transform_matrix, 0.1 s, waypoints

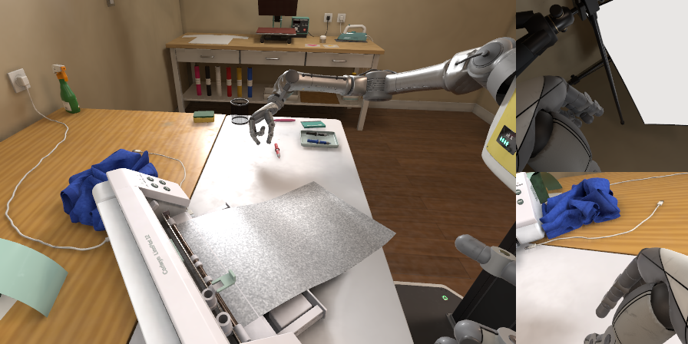R 673 -391 71, -18 67 -72, 98 15 -11, 11, tips 15 31 135, 16 69 135, 7 47 81, -11 44 71. L 482 410 381, 82 -55 16, -53 -84 -15, 104, tips 9 10 133, 25 -112 135, 7 -113 135, -11 -113 131. Camera 627 546 556, 6 -83 -55, -100 -8 1
right matrix: -0.037 0.983 -0.182 0.673 0.724 0.151 0.673 -0.391 0.689 -0.107 -0.717 0.071; gripper: 0.011; thumb: 0.015 0.031 0.135; index: 0.016 0.069 0.135; middle: 0.007 0.047 0.081; ring: -0.011 0.044 0.071
left matrix: -0.218 -0.528 0.821 0.482 -0.036 -0.836 -0.547 0.410 0.975 -0.148 0.163 0.381; gripper: 0.104; thumb: 0.009 0.010 0.133; index: 0.025 -0.112 0.135; middle: 0.007 -0.113 0.135; ring: -0.011 -0.113 0.131

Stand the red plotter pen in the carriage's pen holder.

right matrix: -0.118 0.986 -0.116 0.659 0.722 0.165 0.671 -0.474 0.681 -0.005 -0.732 0.051; thumb: 0.016 0.031 0.134; index: 0.016 0.070 0.135; middle: 0.007 0.046 0.080
left matrix: -0.219 -0.527 0.821 0.482 -0.036 -0.837 -0.547 0.409 0.975 -0.149 0.164 0.381
